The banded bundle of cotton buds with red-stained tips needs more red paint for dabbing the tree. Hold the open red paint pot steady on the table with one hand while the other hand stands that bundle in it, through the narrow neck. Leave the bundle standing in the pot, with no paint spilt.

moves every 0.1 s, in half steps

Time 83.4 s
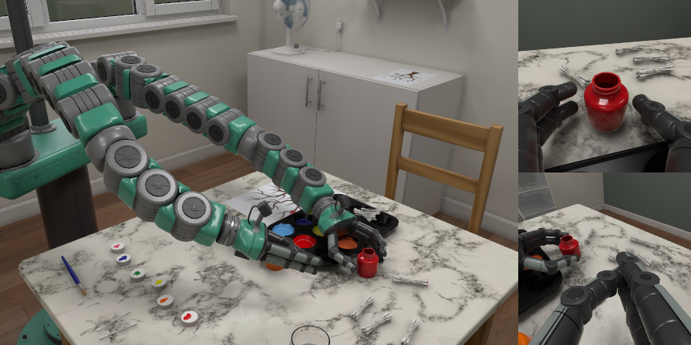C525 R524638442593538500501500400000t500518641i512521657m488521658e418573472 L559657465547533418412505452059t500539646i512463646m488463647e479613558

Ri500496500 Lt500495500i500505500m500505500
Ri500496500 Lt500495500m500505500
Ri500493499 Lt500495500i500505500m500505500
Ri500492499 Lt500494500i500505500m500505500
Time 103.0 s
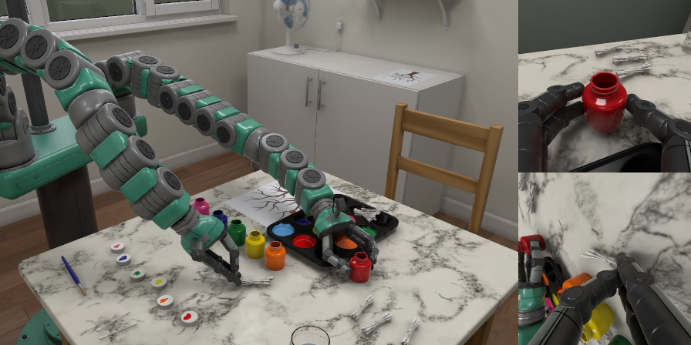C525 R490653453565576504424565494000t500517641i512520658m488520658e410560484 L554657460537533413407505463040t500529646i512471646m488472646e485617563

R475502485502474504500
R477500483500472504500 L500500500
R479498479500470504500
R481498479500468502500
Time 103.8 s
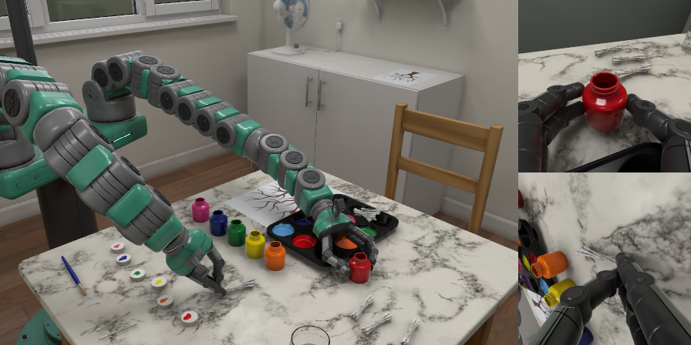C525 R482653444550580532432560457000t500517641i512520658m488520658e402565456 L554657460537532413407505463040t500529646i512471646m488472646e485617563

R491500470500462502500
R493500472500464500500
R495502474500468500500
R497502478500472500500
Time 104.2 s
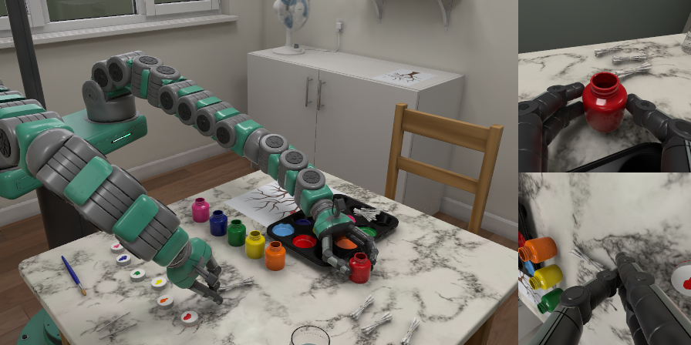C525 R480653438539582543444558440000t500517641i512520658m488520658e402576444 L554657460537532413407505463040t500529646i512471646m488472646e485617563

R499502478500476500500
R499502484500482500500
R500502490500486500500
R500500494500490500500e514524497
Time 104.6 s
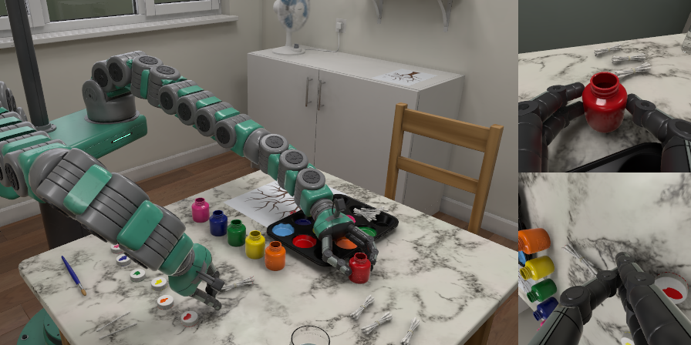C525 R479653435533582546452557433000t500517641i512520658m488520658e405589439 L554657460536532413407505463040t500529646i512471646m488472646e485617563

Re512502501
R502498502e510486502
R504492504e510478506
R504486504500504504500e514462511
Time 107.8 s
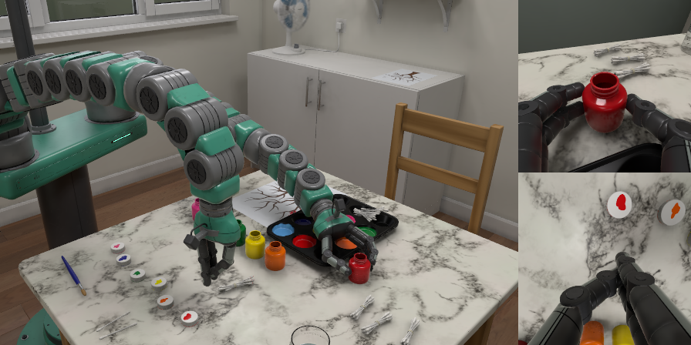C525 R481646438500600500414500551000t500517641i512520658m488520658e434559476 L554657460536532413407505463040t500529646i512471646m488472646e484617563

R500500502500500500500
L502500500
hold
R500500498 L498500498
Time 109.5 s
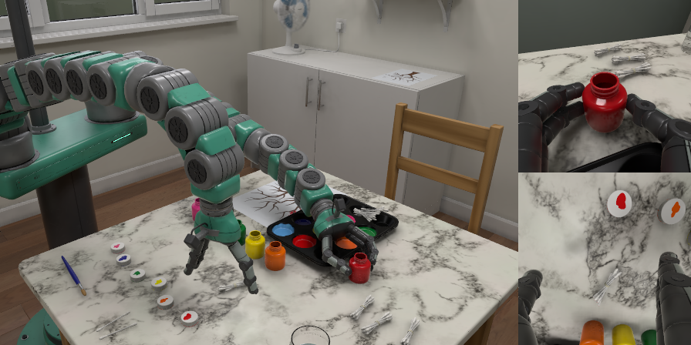C525 R481646438500600500414500551126t500423643i512569651m488569650e434559476 L554657460536532413407505463040t500529646i512471646m488472646e485617563

hold
Rt500501501
hold
R500500500500494500500t500509501i500498498m500500497
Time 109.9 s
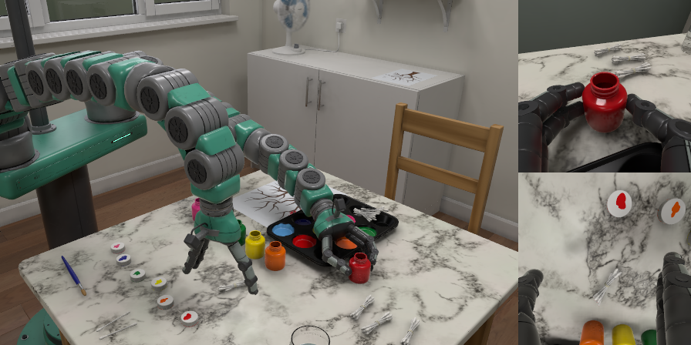C525 R481646438500600500414500551126t500424644i512572649m488570650e434559476 L554657460536532413407505463040t500529646i512471646m488472646e485617563

R502500502500478500500t500515501i500492498m500494497
R502500502500458500500t500514501i500490497m500492496
R504500504500440500500t500511500
R504498506500426500500t500507500i500494498m500494498
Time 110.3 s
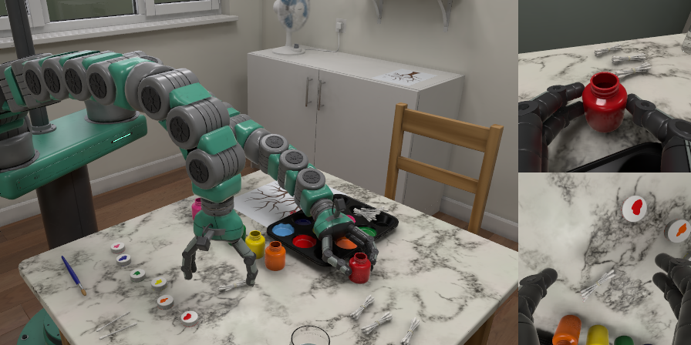C525 R482646439499600500402499518104t500440645i512561647m488561647e434559476 L554657460536532413407505463040t500529646i512471646m488472646e485617563

R504498506500418500500t500505500i500490499m500490499
R504498506500414500500t500505500i500488500m500488500
R504500506502414500500t500506500i500488500m500487500
R504500508502414500500t500507500i500487496m500487496
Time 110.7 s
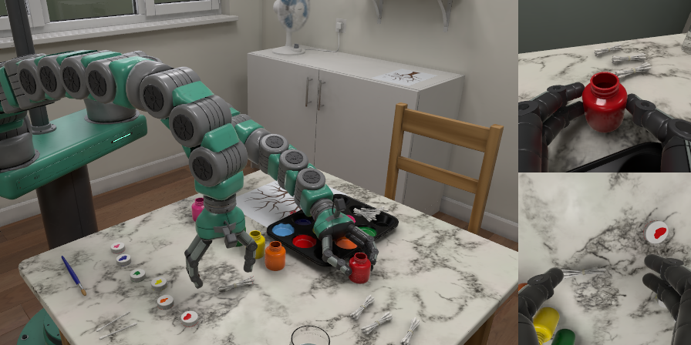C525 R482646441499600500410499456084t500447646i512548646m488548646e433558475 L554657460536532413407505463040t500529646i512471646m488472646e485617563

R504500506500412498500t500507500i500488492m500488491
R504498506500412498500t500507500i500487487m500487486
R504498506502414500500t500507497i500488488m500488488
R504500506502414500500t500508493i500489491m500489492
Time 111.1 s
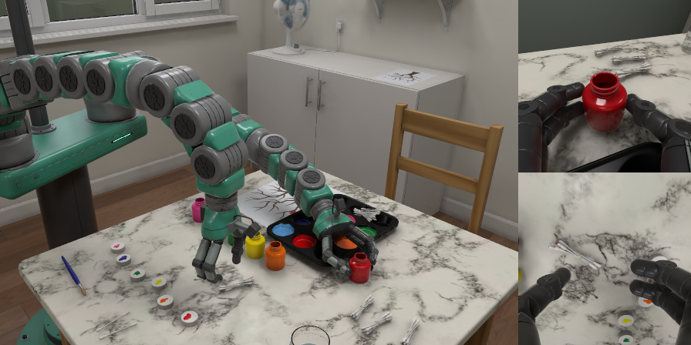C525 R483645442499600500455500410058t500456644i512531633m488531632e433558475 L554657460536532413407505463040t500529646i512471646m488472646e485617563

R504500506500414500500t500509490i500490496m500490497
R502500506500414500500t500512487i500491499m500490499e490510492
R504500508502412500500t500511490i500495500m500495500
R504502506502412500500t500509494i500495500m500495500
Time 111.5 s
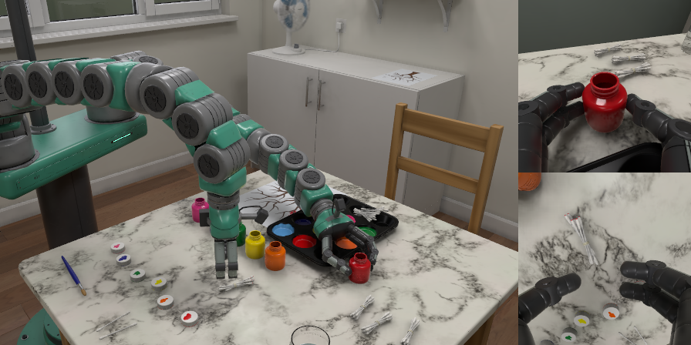C525 R484646444499600500519500402035t500469631i512522631m488522631e431560474 L554657460536532413407505463040t500529646i512471646m488472646e485617563

R504502506502414500500t500506498i500495500m500496500
R504500506502414498500t500505500
R504502506500414498500t500506500
R502504508500412500500t500506500
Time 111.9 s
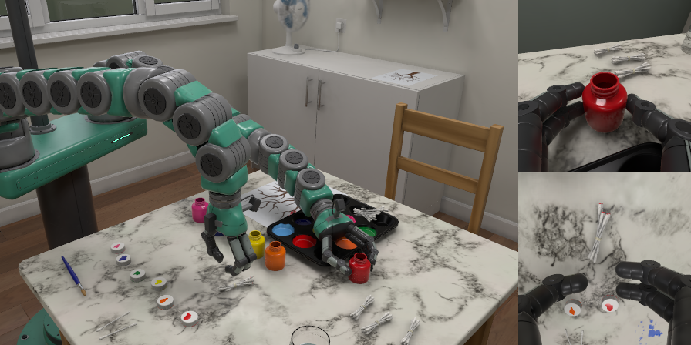C525 R485646445500600499574500433025t500476630i512518631m488518631e429563472 L554657460536532413407505463040t500529646i512471646m488472646e484617563

R504506508502412500500t500505500e496520496
R504504506502414500500t500500499e498516496
R504504508500414500500t500501499i500498499m500498499e500512500
R502506506500414500500i500500499m500499500e500506502
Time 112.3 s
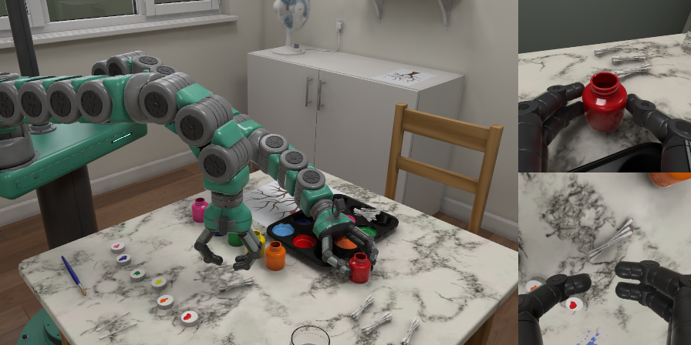C525 R486647447500600500599500484022t500478629i512518631m488518631e429567472 L554657460536532413407505463040t500529646i512471646m488472646e484617563

R502506504500414500500t500502500i500501500m500501500e502504502
R504506506502414500500i500501500m500501500e504502502
R504508506502414500500e500512500
R504510506500412500500e502506504
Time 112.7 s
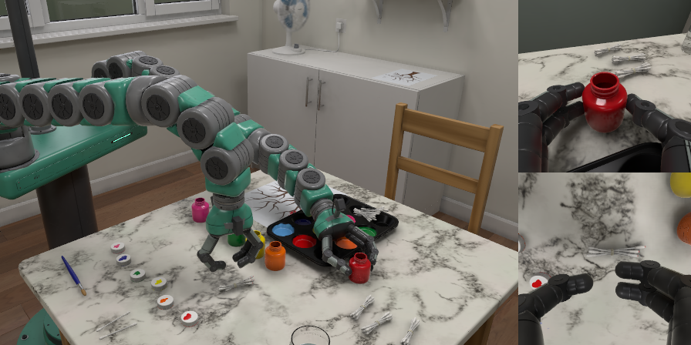C525 R486648448500600500584500554020t500480629i512518630m488518630e429569472 L554657460536532413407505463040t500529646i512471646m488472646e485617563

R504510506500412500500e500510502
R504510508500414500500e500518500
R502512506500414500500e500510502
R506514506500412500500e502514502
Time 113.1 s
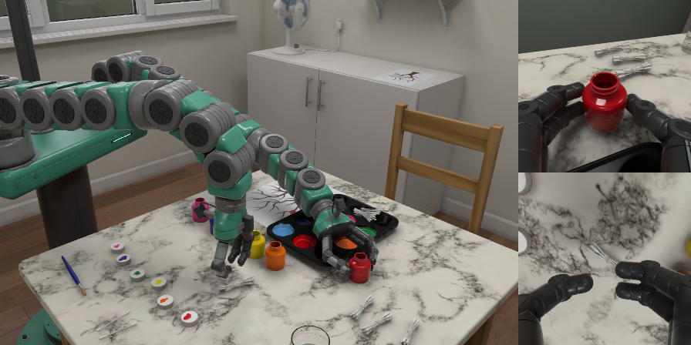C525 R487651449500600500534500594020t500480629i512518630m488518630e430571473 L554657460536532413407505463040t500529646i512471646m488472646e485617563

R504514506500412500500e500516500
R504518506500416500500e502508502
R504518504500422500500e500514500
R502520504502434500500e498524498
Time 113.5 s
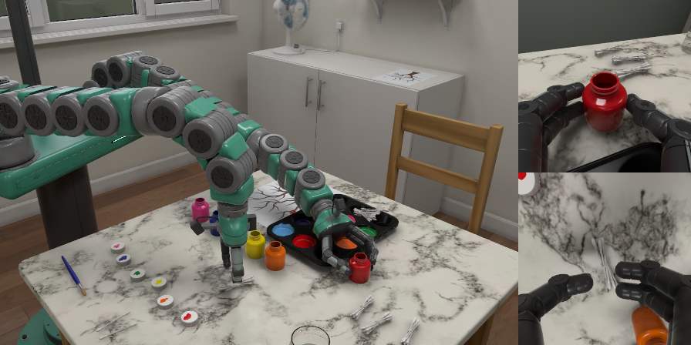C525 R488655450499600500475500597020t500480629i512518630m488518630e430574473 L554657460536532413407505463040t500529646i512471646m488472646e485617563

R500522502500452500500e496526496
R500518502500470500500e498518498
hold
hold
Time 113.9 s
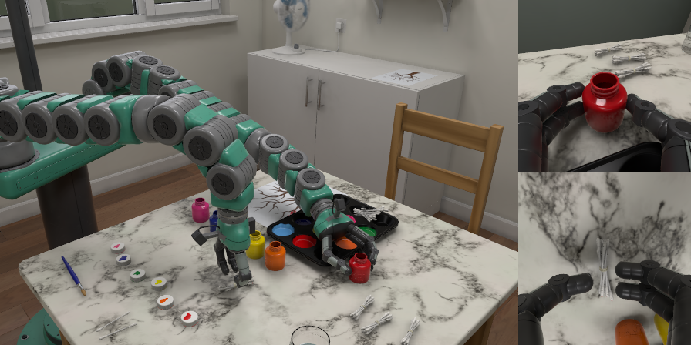C525 R488657451499600500457500590020t500480629i512518630m488518630e430578473 L554657460536532413407505463040t500529646i512471646m488472646e485617563

hold
R502512500
R502522500
R502526500
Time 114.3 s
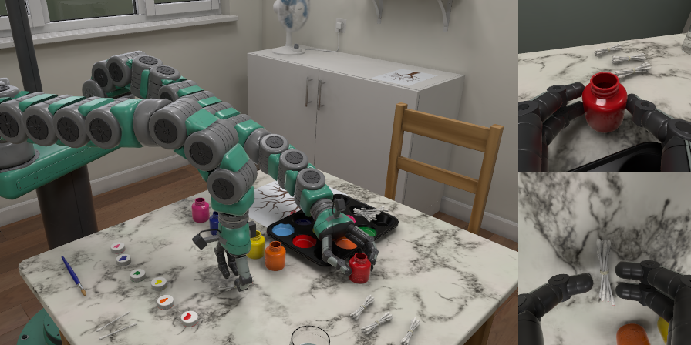C525 R488660451499600500458500591020t500480629i512518630m488518630e430580473 L554657460536532413407505463040t500529646i512471646m488472646e485617563

R500522500
R500518502
R500514502
R500512500
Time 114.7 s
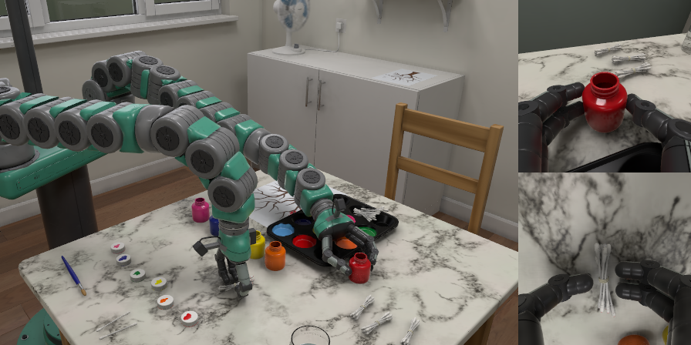C525 R488664451499600500458499591020t500480629i512518630m488518630e431582473 L554657460536532413407505463040t500529646i512471646m488472646e485617563

R500508500500500498500
R500504500
hold
Ri500500501m500500501
Rt500501501
hold
R502500498i500501501m500501501
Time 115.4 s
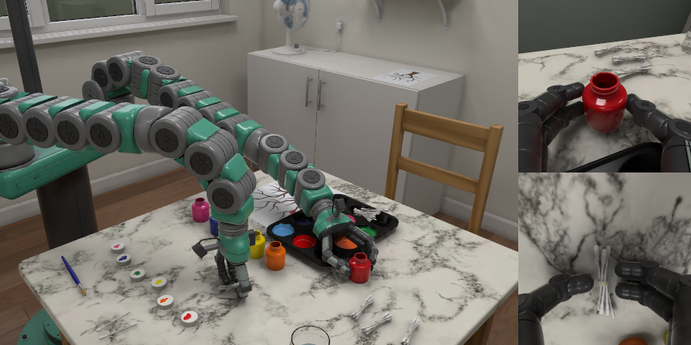C525 R488665451500600500458500591019t500481629i512518630m488518630e430582472 L554657460536532413407505463040t500529646i512471646m488472646e485617563

R502498498t500500501
hold
R504500500t500503500i500497500m500497500
Rt500505500i500495500m500495500
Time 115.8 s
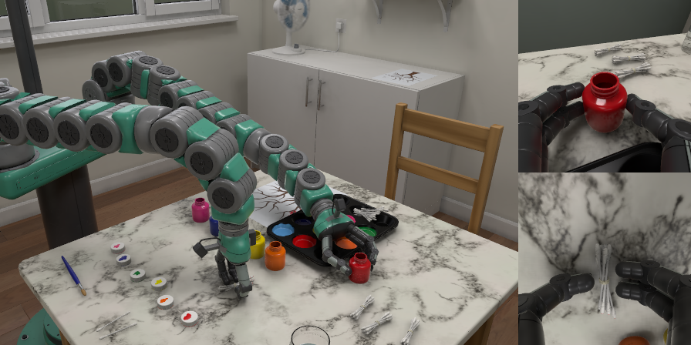C525 R488664451500600500458500591019t500482630i512518631m488518631e430582472 L554657460536532413407505463040t500529646i512471646m488472646e485617563

Ri500494500m500494500
Rt500504500i500495500m500495500
Rt500503500i500494500m500494500
Rt500503500i500494500m500494500
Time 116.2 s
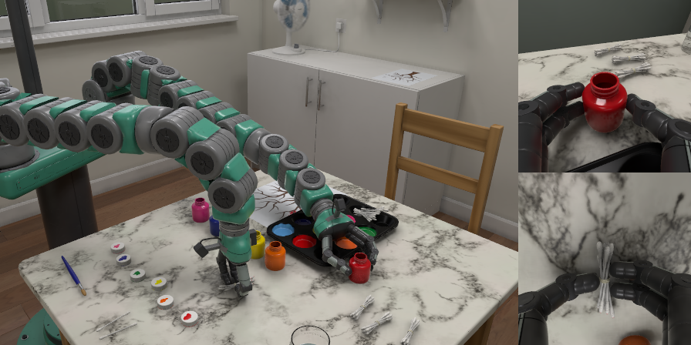C525 R489664451500600500458500591007t500487630i512512631m488512631e431582473 L554657460536532413407505463040t500529646i512471646m488472646e485617563

Rt500499500i500497500m500497500
Rt500501498i500499498m500499498
Ri500500498
Rt500504498i500498499m500498499
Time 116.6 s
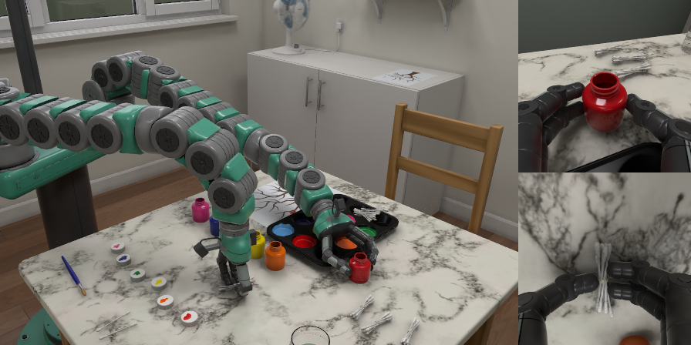C525 R489664451500600500458500591006t500486630i512510631m488510631e431582473 L554657460536532413407505463040t500529646i512471646m488472646e485617563

Rt500503499
hold
hold
R500488500
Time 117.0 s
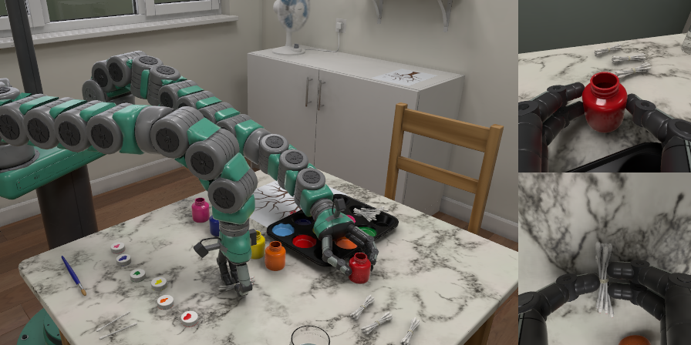C525 R489664451500600500458500591005t500487629i512510631m488510631e431582473 L554657460536532413407505463040t500529646i512471646m488472646e485617563

R500476500
R504466500
R506460500e510470506
R510460502e516460511
